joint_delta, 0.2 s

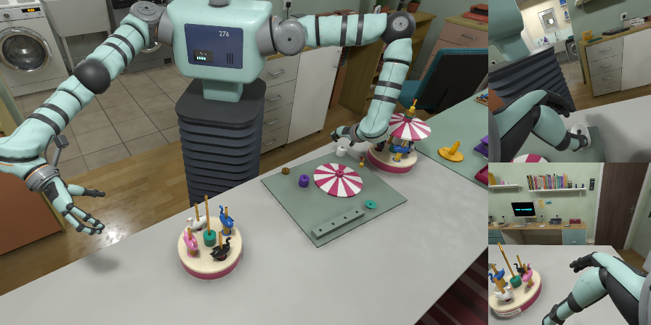R joints 74 25 -38 17 134 -82 1, 644 -119 201, -35 62 -70, 88 47 -2, 81, tips 13 -10 103, 18 89 104, 3 90 105. L joints 14 105 -69 109 143 -82 -93, 73 486 76, -42 20 -88, 45 89 -1, 42, tips 12 -12 105, 20 -67 106, 5 -67 105. Torso joints 321. Base. Camera 1002 263 711, -75 -12 -65, -18 98 2

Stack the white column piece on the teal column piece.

R499500500501500500500500t500500500i500500500m500500500 L499485499492484501505501t500500500i500500500 B500500500
